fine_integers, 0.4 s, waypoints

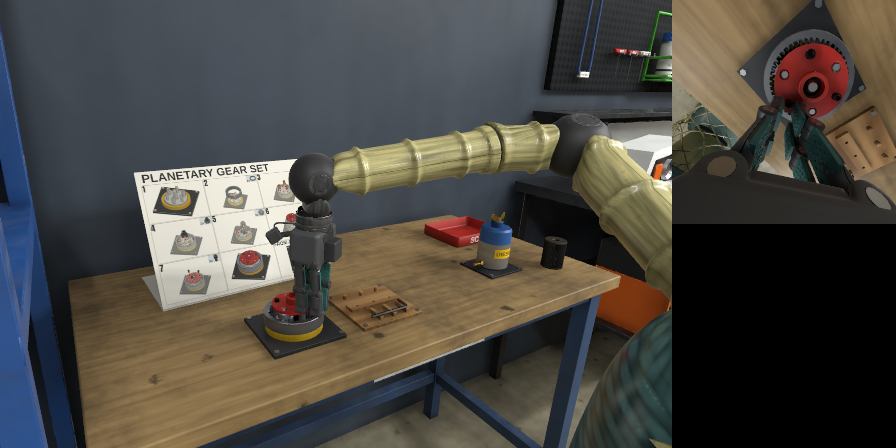R 693 -34 79, 1 0 -100, 52 -86 0, 14. Base. Camera 66 376 473, 77 -56 -31, -58 -81 3
69325,-3390,7924,30265,8413,130,1403,0,0,0

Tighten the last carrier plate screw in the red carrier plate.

69057,-2798,7919,31196,3819,115,6,12,4,0
